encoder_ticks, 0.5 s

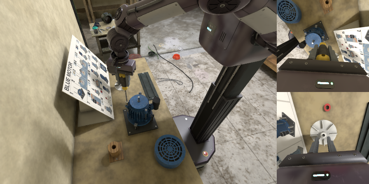R joints 75 36 -122 58 -48 9 30, 535 -337 65, 1 0 -100, -100 1 -1, 26. L joints 121 -3 -133 79 -51 38 -128, 540 -1 356, 1 1 -100, 86 -52 0, 32. Torso joints 911. Base. Camera 577 473 821, -14 -65 -75, -97 25 -3
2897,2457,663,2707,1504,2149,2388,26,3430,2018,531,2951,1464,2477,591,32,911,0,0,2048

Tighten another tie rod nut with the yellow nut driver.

2897,2456,663,2707,1504,2150,2388,26,3457,2001,488,2966,1535,2498,288,0,910,0,0,2048
